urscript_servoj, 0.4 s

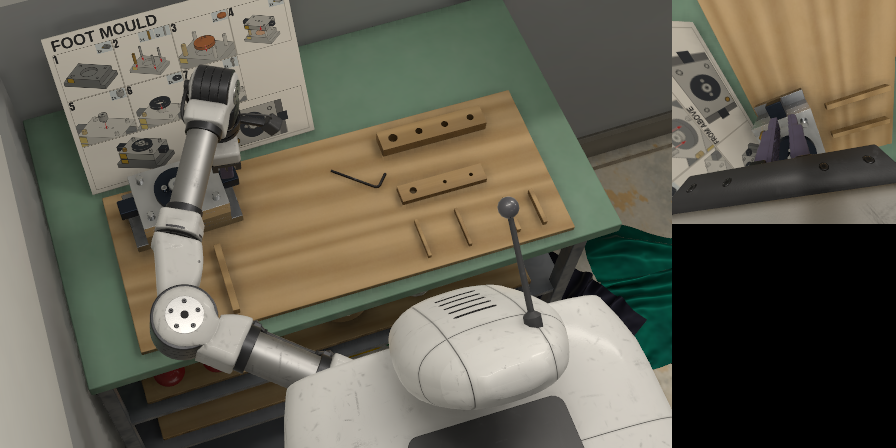R joints -61 101 83 87 80 97 69, 774 160 133, 1 0 -100, -99 11 -1, 13. Torso joints 550. Base. Camera -196 278 1684, 46 -15 -88, -30 -95 1
servoj([-1.0697, 1.7581, 1.4423, 1.5243, 1.3954, 1.6992, 1.2013])
rq_move(224)
set_torso([0.550])
set_base([0.000, 0.000, 0.0000])

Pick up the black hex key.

servoj([-0.9472, 1.7325, 1.4522, 1.7018, 1.3937, 1.6606, 1.1995])
set_base([0.000, 0.000, 0.0002])
